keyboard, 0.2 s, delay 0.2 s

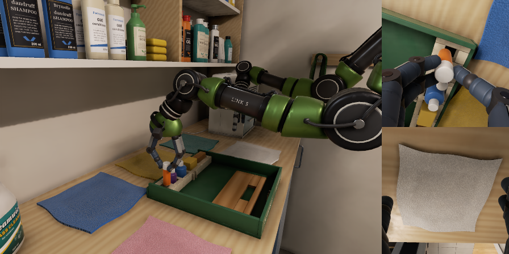R 216 257 980, 0 100 0, 37 0 93, 126, tips 0 -75 146, 12 74 147, -12 74 147. L -63 279 590, 1 100 0, -97 1 26, 12, tips 0 16 145, 12 -14 146, -12 -13 146. Base. Camera 386, 1 27 96, 100 -2 0

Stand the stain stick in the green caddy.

L> x12 thumb 0 2 0 middle 0 -2 1
